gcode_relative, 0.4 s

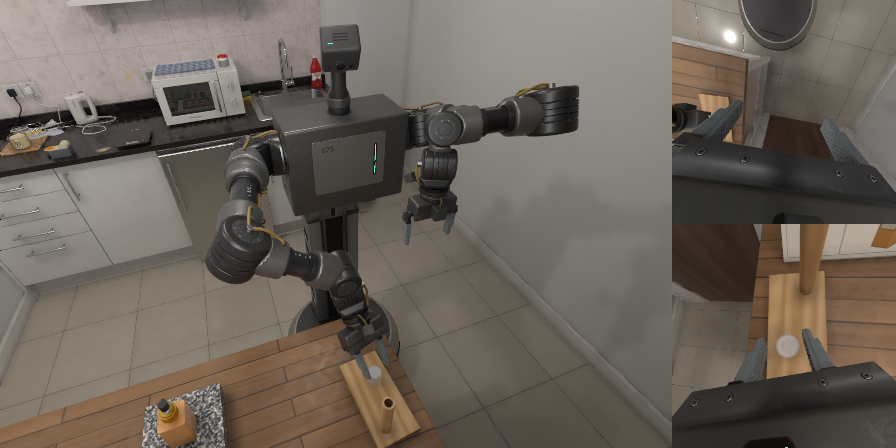R 557 -90 83, 55 17 -82, 29 -96 0, 50. L 365 130 292, 0 0 -100, 0 100 0, 110. Base. Camera 955 -294 899, -74 22 -63, 31 95 -4

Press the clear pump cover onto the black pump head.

T1 G91 G1 X1.0 Y-0.3 Z-18.3
